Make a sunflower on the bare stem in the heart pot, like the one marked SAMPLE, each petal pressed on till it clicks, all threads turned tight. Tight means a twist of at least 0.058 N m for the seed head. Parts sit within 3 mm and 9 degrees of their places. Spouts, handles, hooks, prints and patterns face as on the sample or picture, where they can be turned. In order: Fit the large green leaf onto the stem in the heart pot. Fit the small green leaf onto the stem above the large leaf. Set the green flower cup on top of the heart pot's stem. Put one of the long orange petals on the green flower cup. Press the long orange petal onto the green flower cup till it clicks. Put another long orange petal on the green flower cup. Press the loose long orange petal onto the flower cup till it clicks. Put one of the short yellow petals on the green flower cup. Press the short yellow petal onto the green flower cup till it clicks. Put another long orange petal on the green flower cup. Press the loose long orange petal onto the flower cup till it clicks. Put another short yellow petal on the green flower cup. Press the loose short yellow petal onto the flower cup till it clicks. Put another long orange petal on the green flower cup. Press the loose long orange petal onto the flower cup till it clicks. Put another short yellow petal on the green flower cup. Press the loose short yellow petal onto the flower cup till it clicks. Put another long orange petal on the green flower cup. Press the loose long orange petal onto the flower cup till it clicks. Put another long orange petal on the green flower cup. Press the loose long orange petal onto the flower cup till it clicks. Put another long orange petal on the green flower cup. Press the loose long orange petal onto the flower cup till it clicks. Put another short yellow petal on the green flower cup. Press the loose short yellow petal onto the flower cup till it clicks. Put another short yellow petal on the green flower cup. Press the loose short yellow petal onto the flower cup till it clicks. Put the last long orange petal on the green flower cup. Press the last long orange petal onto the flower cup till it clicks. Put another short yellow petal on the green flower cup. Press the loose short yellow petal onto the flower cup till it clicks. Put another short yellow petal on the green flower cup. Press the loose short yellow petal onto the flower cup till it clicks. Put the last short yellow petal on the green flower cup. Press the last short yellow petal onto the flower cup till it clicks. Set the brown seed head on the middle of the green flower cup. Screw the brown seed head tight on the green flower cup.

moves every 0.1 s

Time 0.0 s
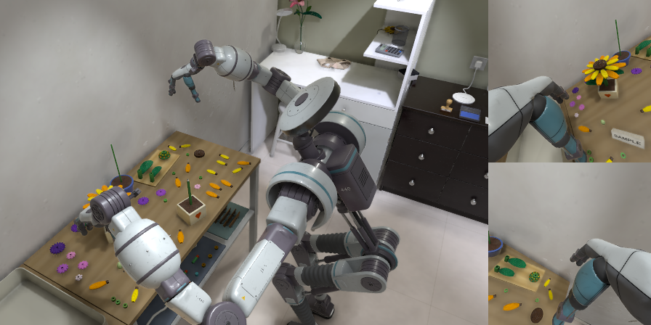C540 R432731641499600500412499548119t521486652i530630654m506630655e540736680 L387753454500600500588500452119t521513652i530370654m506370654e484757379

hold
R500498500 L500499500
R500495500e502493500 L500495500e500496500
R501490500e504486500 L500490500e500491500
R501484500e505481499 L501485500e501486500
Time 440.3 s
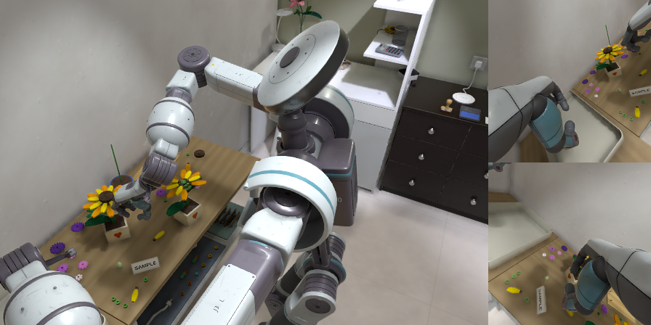C540 R408749470500600500403500526013t524534634i526582635m509554593e457663572 L368733396500600500566500425014t524466633i526418635m509446593e466672298

hold
hold
R500498503500502500500
R501496508500505500500
R503496518500509500500
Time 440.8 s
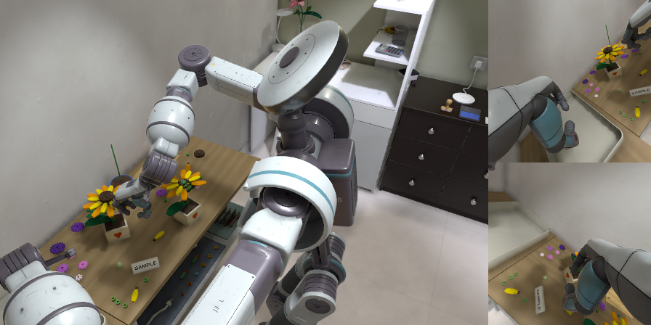C540 R408748472500600500405500531013t524534634i526582635m509554593e458663572 L368733396500600500566500425014t524466633i526418635m509446593e466672298

R505498527500513500500
R505500534500516500500
R505502537501518500500
R506503538501519500500
R506504538501520500500
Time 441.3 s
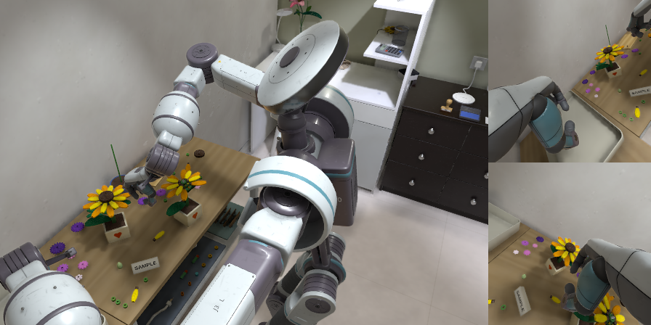C540 R411748491499600500419500559013t524534634i526582635m509554593e464664581 L368733396500600500566500425014t524466633i526418635m509446593e466672298

R506504538501520500500
R506505538501519500500
R506506538501519500500
R505506538501519499500
R505506538501519499500
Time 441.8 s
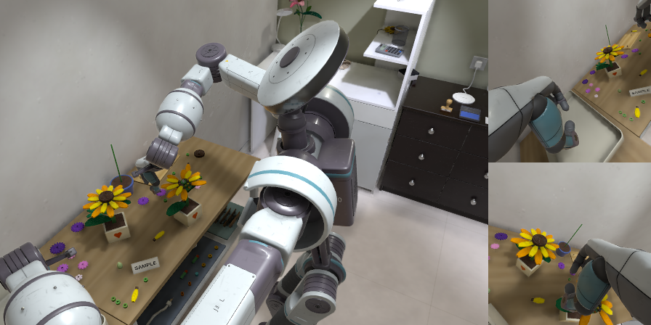C540 R414751511500600500445500583013t524534634i526582635m509554593e472668589 L368733396500600500566500425014t524466633i526418635m509446593e466672298

R506507538501519500500e512493511
R506508538501519500500e510485508
R505507537501519500500e511491509
R505508537501520499500e512497510
R506509537501519499500e510491508
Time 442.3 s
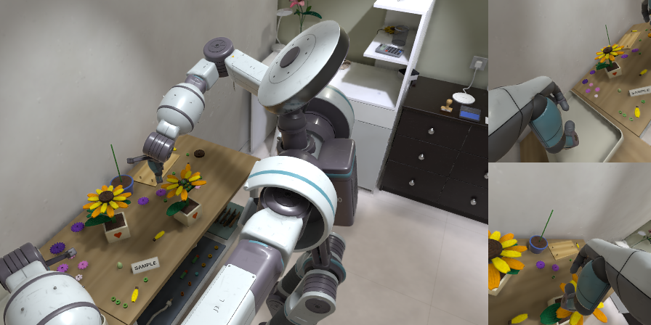C540 R417755531500600500478500597013t524534634i526582635m509554593e479665595 L368733396500600500566500425014t524466633i526418635m509446593e466671298

R505509538501519500500e511492508
R505510537501519500500e512502510
R505510537501519500500e513508511
R506511537501519499500e513509511
R506511537501519500500e514509511
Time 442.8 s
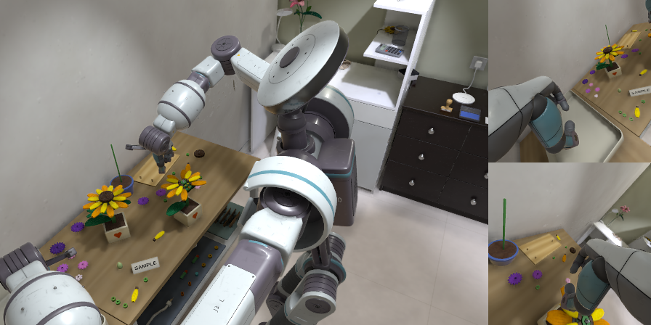C540 R420761551500600501513499599013t524534634i526582635m509554593e486665601 L368733396500600500566500425014t524466633i526418635m509446593e466672298

R505512536500519500500e514509510
R505514536500519500500
R505513536501519500500
R505514536501519500500
R505515535501519499500
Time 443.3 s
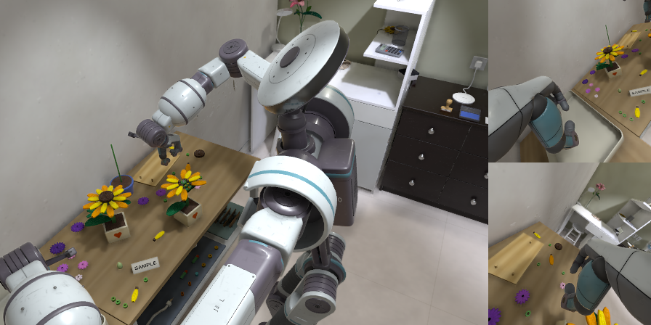C540 R423768571500600501547499588013t524534634i526582635m509554593e493671606 L368733396500600500566500425014t524466633i526418635m509446593e466671298

R505516535501519499500
R505517534501519500500
R506519533500519500500
R505519533500518500500e507509504
R505521533501518500500
